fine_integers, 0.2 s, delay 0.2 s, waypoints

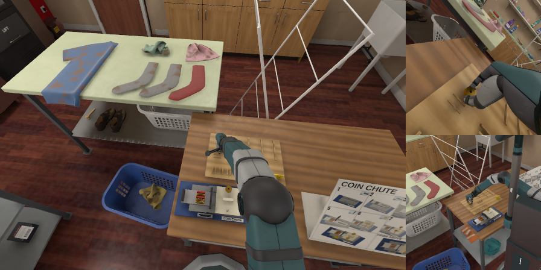R 72 710 29, 0 0 -100, 4 100 0, 11, tips 15 27 124, 15 63 126, 6 44 68. Base. Head 85 55. Camera -54 245 825, 5 57 -82, 100 -9 0
7191,71040,2939,567,31397,23,1124,1489,2706,12417,1518,6298,12550,642,4361,6774,0,0,0,14821,9583

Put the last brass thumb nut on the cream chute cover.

7191,71040,3939,557,31406,25,0,1590,4084,12042,1707,5080,12221,648,4416,6333,-2,0,2,14808,9585
